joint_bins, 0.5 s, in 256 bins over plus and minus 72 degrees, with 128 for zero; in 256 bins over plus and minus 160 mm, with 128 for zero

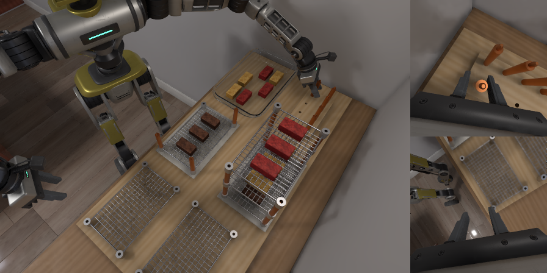R joints 114 69 -111 100 -64 80 -60, 428 -301 205, 1 34 -94, 100 -4 0, 42. L joints 79 72 -101 59 -99 37 29, 515 652 64, 48 31 -82, 54 -84 0, 36. Torso joints 394. Base. Camera 840 -101 828, -44 28 -85, 56 83 -1

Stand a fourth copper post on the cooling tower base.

128 128 128 128 128 128 128 98 129 129 128 129 127 130 128 0 128 128 128 128
